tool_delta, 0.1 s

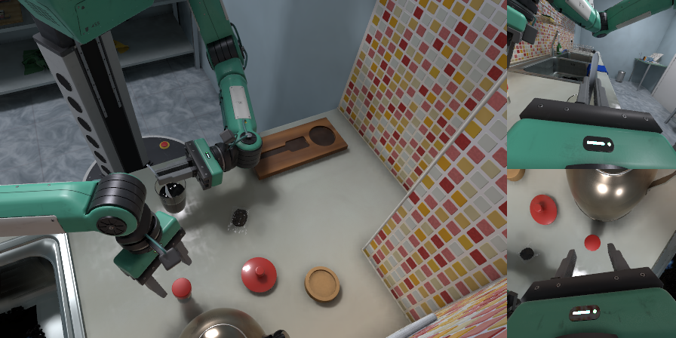R -109 651 218, 29 94 -18, -53 1 -85, 62. L -157 632 426, -88 -8 -47, -47 0 88, 10. Base. Camera 755, 5 81 58, 100 -7 0

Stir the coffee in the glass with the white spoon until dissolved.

R500500501 L500490504500500500497 B500500500
